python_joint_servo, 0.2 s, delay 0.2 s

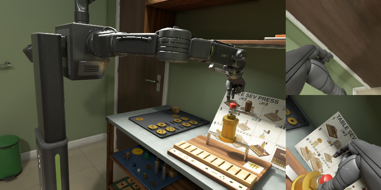R joints 101 83 -106 83 101 -49 -21, 516 -516 1113, 1 -5 -100, 97 26 0, 45, tips 12 0 105, 13 79 105, 5 36 62, -8 34 55, -18 33 50. L joints 116 130 -86 117 76 -63 10, 294 608 1242, 31 14 -94, -85 -40 -34, 81, tips 13 10 103, 18 -89 104, 3 -90 105, -11 -90 102, -24 -88 86. Torso joints 850. Base. Camera -287 -917 1304, 60 76 -24, 79 -60 6
right.servo_j([1.769, 1.456, -1.853, 1.447, 1.771, -0.863, -0.359])
right.gripper.move(0.045)
right.move_thumb(0.012, 0.000, 0.105)
right.move_index(0.013, 0.079, 0.105)
right.move_middle(0.005, 0.036, 0.062)
right.move_ring(-0.008, 0.034, 0.055)
right.move_little(-0.018, 0.033, 0.050)
left.servo_j([2.026, 2.273, -1.495, 2.048, 1.326, -1.101, 0.176])
left.gripper.move(0.081)
left.move_thumb(0.013, 0.010, 0.103)
left.move_index(0.018, -0.089, 0.104)
left.move_middle(0.003, -0.090, 0.105)
left.move_ring(-0.011, -0.090, 0.102)
left.move_little(-0.024, -0.088, 0.086)
torso.move(0.850)
base.move(0.000, 0.000, 0.000)

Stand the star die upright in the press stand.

right.servo_j([1.661, 1.326, -1.944, 1.651, 1.419, -0.600, -0.192])
right.gripper.move(0.030)
right.move_thumb(0.013, 0.008, 0.105)
right.move_index(0.013, 0.068, 0.105)
right.move_middle(0.005, 0.036, 0.061)
right.move_ring(-0.008, 0.034, 0.054)
right.move_little(-0.017, 0.033, 0.050)
left.servo_j([2.027, 2.280, -1.509, 2.052, 1.321, -1.089, 0.174])
torso.move(0.854)
